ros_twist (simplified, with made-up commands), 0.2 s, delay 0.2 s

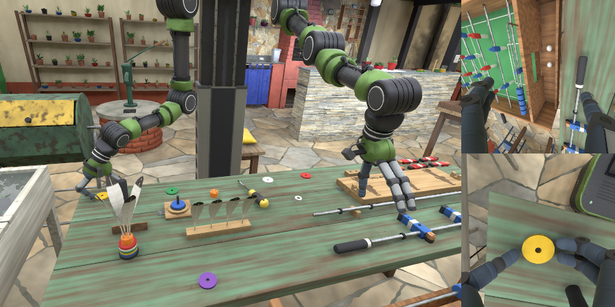R 340 -520 4, 0 -1 -100, -37 93 -1, 49, tips 0 -33 130, 12 32 131, -12 33 131. L 803 189 237, 41 10 -91, -91 13 -40, 126, tips 0 75 145, 12 -74 147, -12 -74 147. Base. Camera 1215 -296 571, -87 24 -42, 24 97 6

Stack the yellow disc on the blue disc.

right_twist: {linear: {x: 0.000, y: 0.000, z: 0.000}, angular: {x: 0.00, y: 0.00, z: 0.00}}
right_gripper: {position: 0.035}
right_thumb: {thumb_x: 0.000, thumb_y: 0.016, thumb_z: 0.002}
right_index: {index_x: 0.000, index_y: -0.015, index_z: 0.002}
right_middle: {middle_x: 0.000, middle_y: -0.015, middle_z: 0.002}
left_twist: {linear: {x: 0.000, y: 0.000, z: 0.000}, angular: {x: 0.00, y: 0.00, z: 0.00}}
left_gripper: {position: 0.126}
left_thumb: {thumb_x: 0.000, thumb_y: 0.000, thumb_z: 0.000}
left_index: {index_x: 0.000, index_y: 0.000, index_z: 0.000}
left_middle: {middle_x: 0.000, middle_y: 0.000, middle_z: 0.000}
cmd_vel: {linear: {x: 0.000, y: 0.000}, angular: {z: 0.00}}
